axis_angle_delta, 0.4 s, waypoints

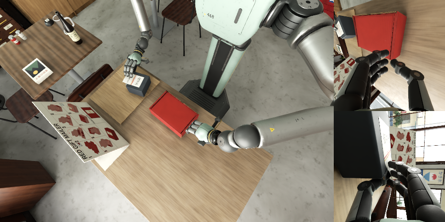R 479 -357 88, 93 33 -15, 15 4 99, 0, tips 0 -5 143, 23 5 147, 0 8 147, -23 -3 143. L 533 173 150, -1 -57 -82, 2 82 -57, 4, tips 0 11 145, 23 -10 147, 0 -10 147, -23 -9 146. Base. Camera 729 229 894, -24 -28 -93, -64 77 -6

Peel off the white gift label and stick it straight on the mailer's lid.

right position: -0.1 -0.1 1.7; rotation: -0.78 0.60 0.19 0.2; gripper: 0.0; thumb: 0.0 1.0 -0.6; index: 0.0 -0.9 -0.3; middle: 0.0 -1.1 -0.5; ring: 0.0 0.0 0.0
left position: 0.0 0.0 0.0; gripper: 0.4; thumb: 0.0 0.1 0.0; index: 0.0 0.0 0.0; middle: 0.0 0.0 0.0; ring: 0.0 0.0 0.0
base: 0.0 0.0 0.0
